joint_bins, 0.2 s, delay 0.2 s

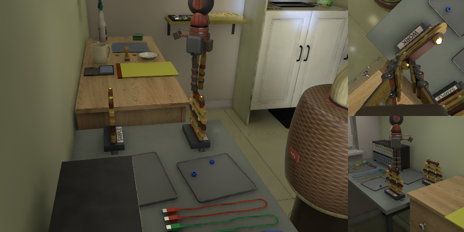R joints 25 8 34 97 0 41 -171, 503 -214 980, 0 1 -100, 56 83 0, 13. Torso joints 252. Base. Camera 735 781 1384, -14 -88 -46, -99 14 3

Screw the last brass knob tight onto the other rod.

127 128 128 128 126 128 210 1 128 128 128 128
